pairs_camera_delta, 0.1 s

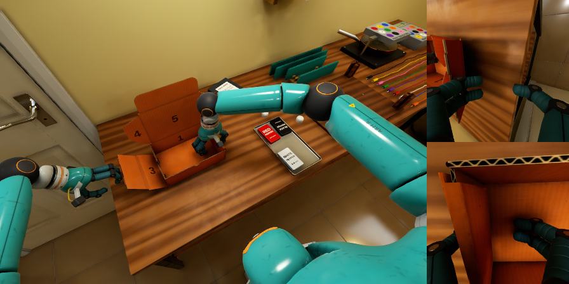R -7 22 754, 3 57 82, -87 42 -26, 46, tips 0 -32 129, 12 31 130, -12 31 130. L -328 140 619, 46 30 84, -75 64 18, 45, tips 0 32 130, 12 -31 131, -12 -31 130. Base. Camera 631, -1 -58 -82

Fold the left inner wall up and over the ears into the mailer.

R: position x=+0 y=+5 z=+6 rotation rx=+0.3 ry=+0.8 rz=-0.4 grip=+6 thumb thumb_x=+0 thumb_y=+0 thumb_z=+0 index index_x=+0 index_y=+9 index_z=+4 middle middle_x=+0 middle_y=+3 middle_z=+3 | L: position x=+0 y=+0 z=+1 rotation rx=-0.2 ry=-0.1 rz=+0.0 grip=-1 thumb thumb_x=+0 thumb_y=+0 thumb_z=+0 index index_x=+0 index_y=+0 index_z=+0 middle middle_x=+0 middle_y=+0 middle_z=+0 | base forward=+0 left=+0 turn_left=+0.0
